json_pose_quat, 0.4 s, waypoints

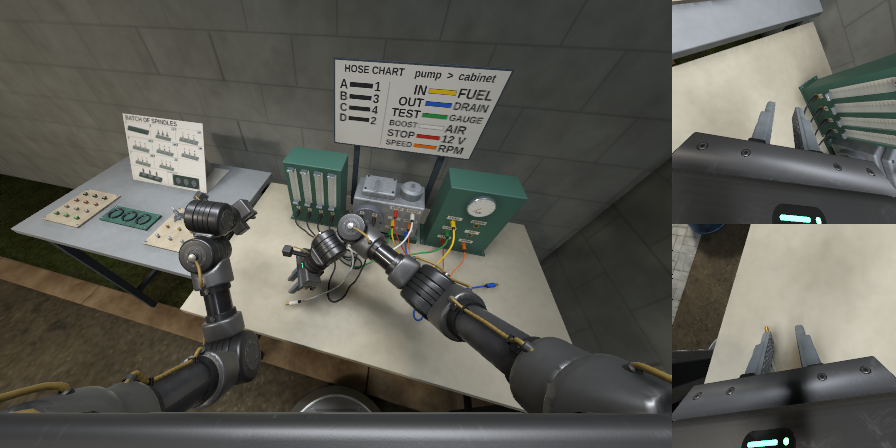R 459 137 67, -10 57 -81, 98 19 2, 31. L 603 275 211, 67 1 -74, 46 -79 40, 25. Base. Head 0 48. Camera 129 0 717, 67 0 -74, 0 -100 0
{"right": {"position": [0.459, 0.137, 0.067], "rotation": [0.231, -0.605, -0.735, -0.201], "gripper": 0.031}, "left": {"position": [0.603, 0.275, 0.211], "rotation": [0.112, 0.883, 0.302, 0.341], "gripper": 0.025}, "base": [0.000, 0.000, 0.000], "head": [0.001, 0.838]}

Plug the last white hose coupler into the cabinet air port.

{"right": {"position": [0.427, 0.130, 0.024], "rotation": [0.232, -0.603, -0.739, -0.190]}, "left": {"position": [0.603, 0.275, 0.212]}}
